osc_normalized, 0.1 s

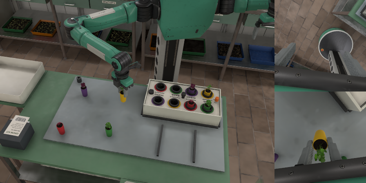R 497 -425 140, 0 1 -100, 83 56 0, 32. L 398 330 339, 0 0 -100, 0 -100 0, 110. Base. Camera 1403 -512 1110, -68 12 -73, 17 99 1

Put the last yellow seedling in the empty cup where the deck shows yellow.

[0.033, 0.130, 0.061, -0.007, 0.001, 0.031, 0.47, 0.000, 0.000, 0.000, 0.000, 0.000, 0.000, -1.00, 0.000, 0.000, 0.000]
